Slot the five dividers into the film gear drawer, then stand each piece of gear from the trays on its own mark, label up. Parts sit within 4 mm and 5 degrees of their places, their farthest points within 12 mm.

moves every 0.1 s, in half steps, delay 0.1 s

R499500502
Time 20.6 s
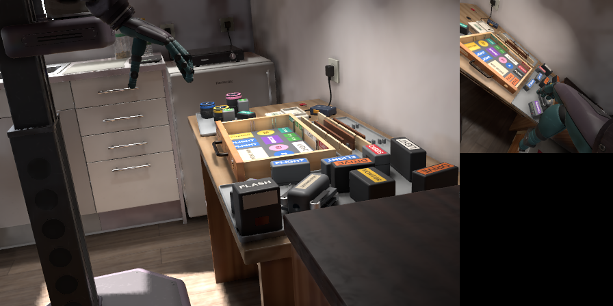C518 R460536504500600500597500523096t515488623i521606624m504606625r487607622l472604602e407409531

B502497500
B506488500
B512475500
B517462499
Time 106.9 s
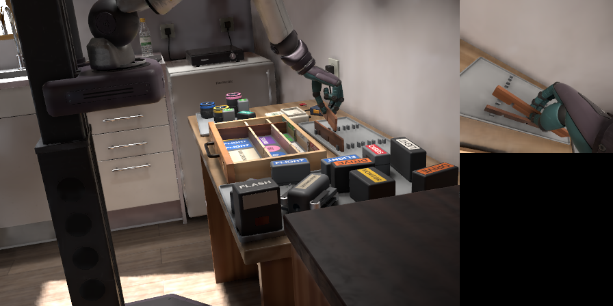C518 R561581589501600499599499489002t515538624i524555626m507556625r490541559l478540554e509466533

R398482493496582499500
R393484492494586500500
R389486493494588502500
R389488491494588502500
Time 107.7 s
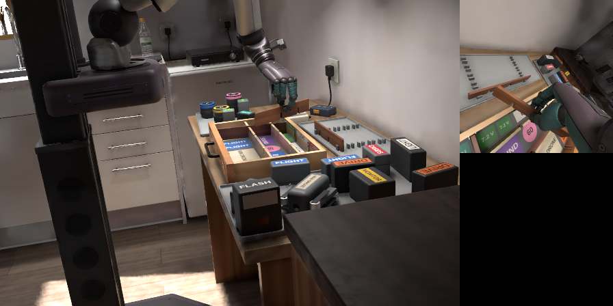C518 R532576587498600495559497420002t515538624i524555626m507556625r490541559l478540554e509465547

R423508494497562503500
R438514493497550503500
R451520496499540502500
R468524497499526502500
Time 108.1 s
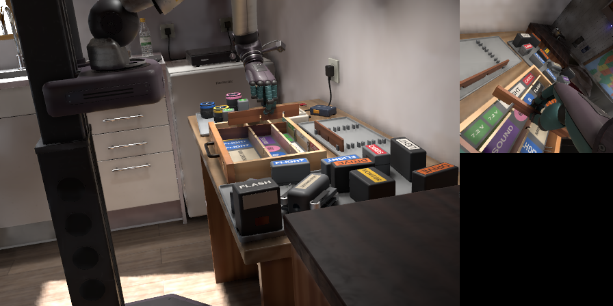C518 R518578586495600494526496404002t515538624i524555626m507556625r490541559l478540554e511469550

R480524497
R491518497
R495510497
R497504497500502500500
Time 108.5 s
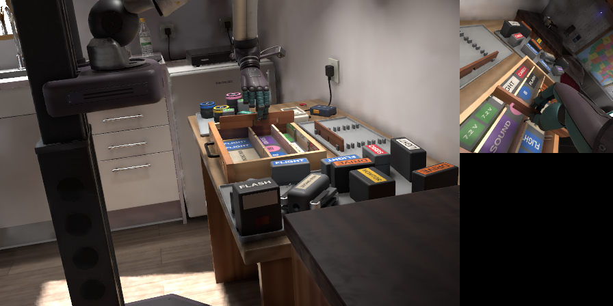C518 R515581586494600494518496402002t515538624i524555626m507556625r490541559l478540554e512471551

hold
hold
hold
R499500498498502501500
R500502500496504501500
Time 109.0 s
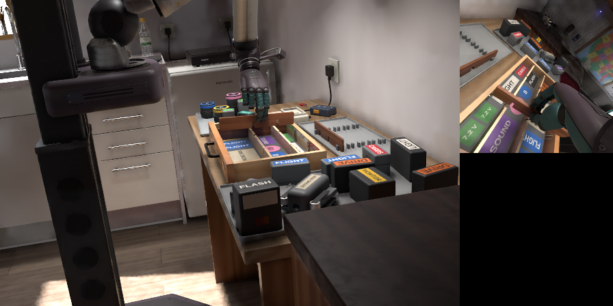C518 R515582586494600494517496402002t515538624i524555626m507556625r490541559l478540554e512472552

R500504500494506502500
R500506500494506502500
R502510499494506502500
R502512499494504502500
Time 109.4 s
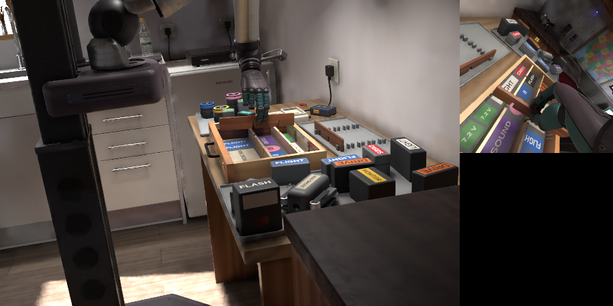C518 R515583586493599492514493401002t515538624i524555626m507556625r490541559l478540554e512474553

R504514499495502504500
R504514499497502505500
R502512499
R502508499
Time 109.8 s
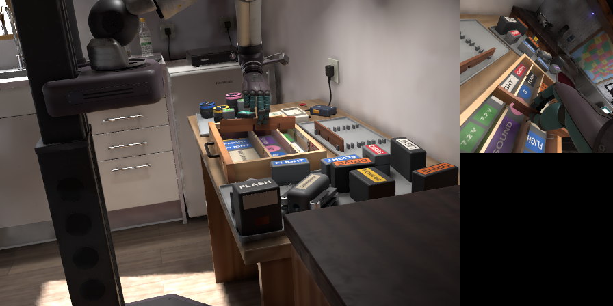C518 R516585586491599489513491401002t515538624i524555626m507556625r490541559l478540554e513476555

R504504499
R504502499
R504502499501500498500
R499504498500500494500
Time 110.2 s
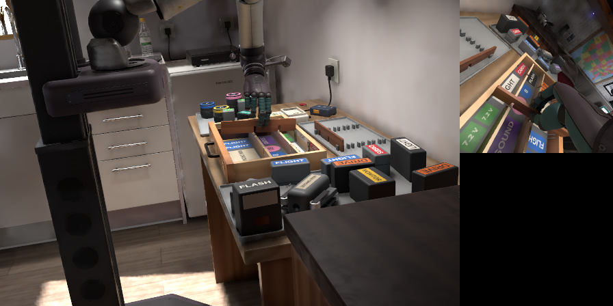C518 R516586586490599489512491401002t514538624i524555626m507556625r490541559l478540554e513477555

R497506497502500491500
R497508497501500489500t503507498m499496498r500501499l500500499
R497508497501500489500
R496506499501500489500
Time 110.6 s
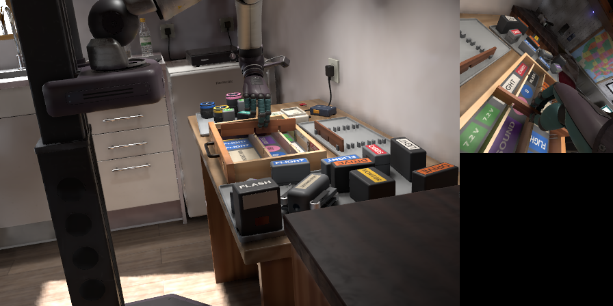C518 R516587586494599490512491401002t514538624i524555625m506556625r490541559l478540554e513477556

R496506499503500489500
R495506497503500489500
hold
R497502497
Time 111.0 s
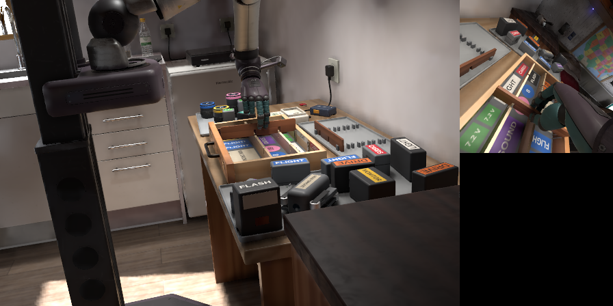C518 R516588586500600491512491401002t515538624i524555625m506555625r490542559l478540553e513477557

hold
hold
hold
R498500499499500498500t503513496i499494498m500494497r500500501l501500501
R497502497t504521492i498490496m499490495l501500500
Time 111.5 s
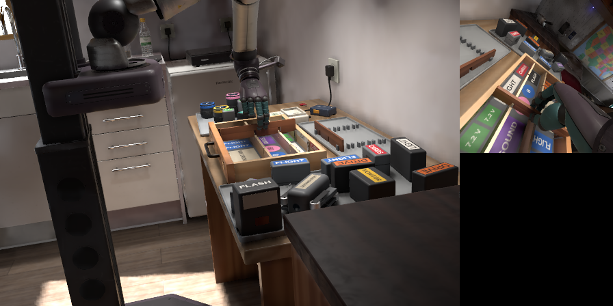C518 R516588586501600491511491401002t515538624i524555625m506555625r490542559l478540553e513477557

R497506497t505526489i497487495m499488494r500501499l500501499
R497510497501500498500r499501498
R498520499l500501498
R498530499r500501498
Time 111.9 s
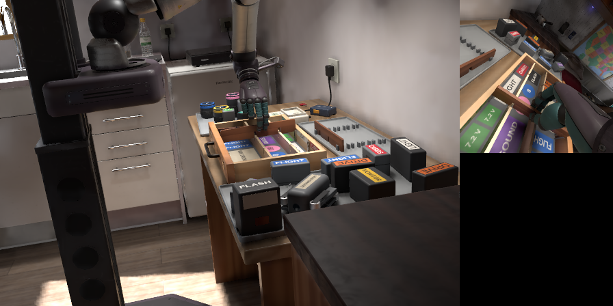C518 R515590586502600491511491401001t515539624i523554625m506555625r490542558l478541552e513477558

R499540498501500502500
R499544498
R499540498499500504500
R499532498
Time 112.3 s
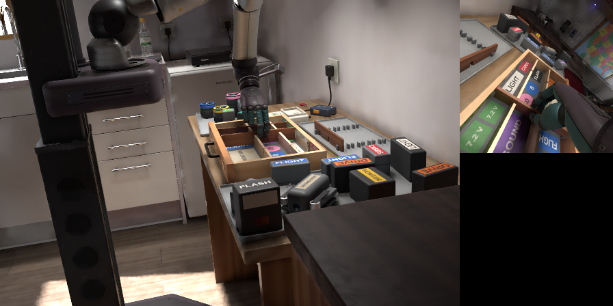C518 R516595586501600491511491401001t515539624i523554625m506555625r490543556l478542551e514481559

R499520498
hold
hold
hold
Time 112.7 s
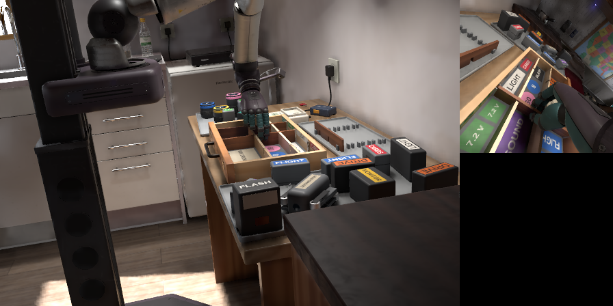C518 R516597586500600491511491401000t514539624i523554625m506555625r490543556l478542551e514483560

R499510496t503520492i498491496m500491496
R499508496t501507498i499497499m500497499
R499506496t500499500i500501500m500501500
R499500496t500497500i500503500m499503500
R497482497t500495500i500505500m500505500
R496458499t501495500i500507500m500506500r500498503l500499501
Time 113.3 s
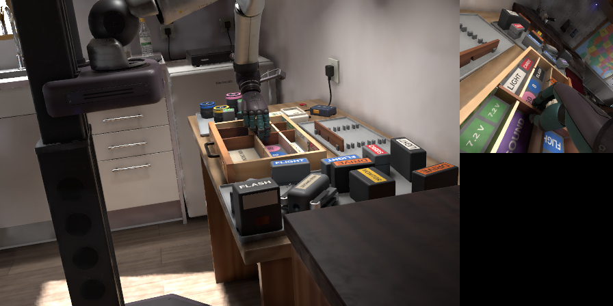C518 R516598586500600491511491401005t514536624i523556625m505557625r490543556l478542551e514484560

R493438504i500504500m501503500r500499503l500498505
R485432513498500499500t501498500r500498507l500499504
R469446528493500498500r500500504l500499503
R449466546489498497500r500500504l501498503
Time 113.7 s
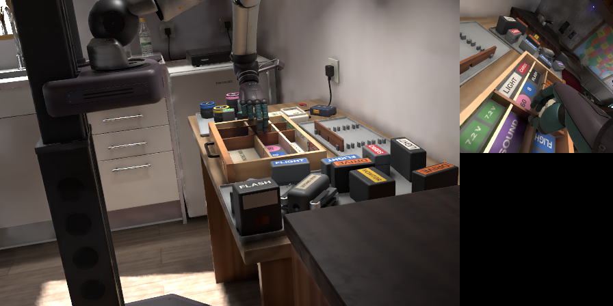C518 R514588588501599490511490401014t515532624i523561625m506561625r490541562l478540555e512477559

R437486561485500498500r500500502l501499504e487526575
R432496566485500498500l501499502
R430498567485500498500r500500502l500500501
R431500564485500498500r500499501l500500501
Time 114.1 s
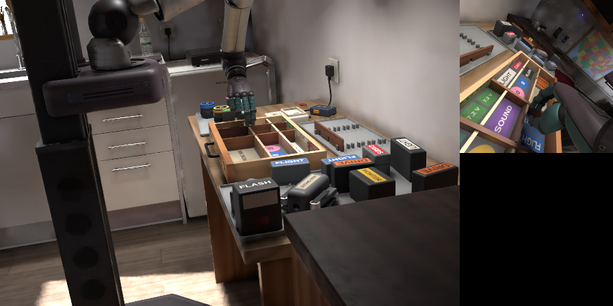C518 R504586597502598482511482402014t515532624i523561625m506561625r490541564l479538558e510481571

R443510552487500498500r500499501
R457518538r500499501
R477518519
R488510508
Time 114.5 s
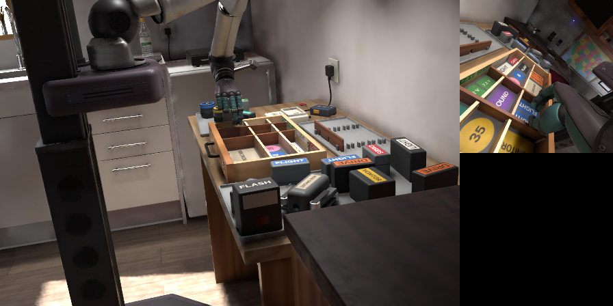C518 R497588604503597476511476404014t515532624i523561625m506561625r491540566l479539559e507486581

hold
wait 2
R499500498
R499504498
R499506498
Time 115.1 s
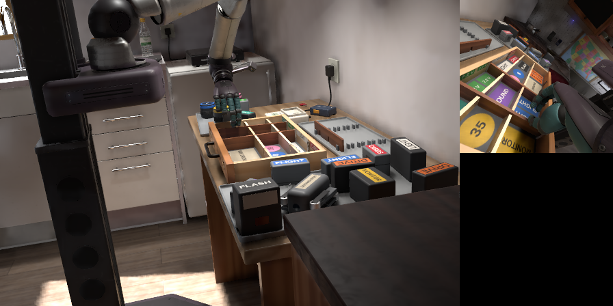C518 R497589605503597476511476404014t515532624i523561625m506561625r491540566l479539560e507486581

R499510498
R499512498
R499512498
R498512499
